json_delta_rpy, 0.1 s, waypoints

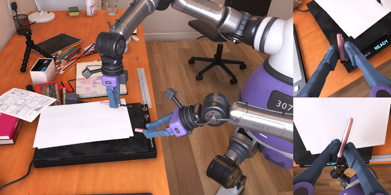R 561 -429 111, 0 0 -100, -89 -46 0, 9. L 589 -251 109, 35 -76 -55, -91 -42 0, 12. Camera 1095 172 694, -62 -53 -58, -65 76 0

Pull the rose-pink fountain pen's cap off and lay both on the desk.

{"right": {"position": {"x": -53.2, "y": -91.5, "z": -16.4}, "rotation": {"roll": -0.3, "pitch": 0.3, "yaw": 3.6}, "grip": 0.05}, "left": {"position": {"x": 45.5, "y": 22.2, "z": -36.6}, "rotation": {"roll": 3.3, "pitch": 1.6, "yaw": 0.3}, "grip": 0.00}}
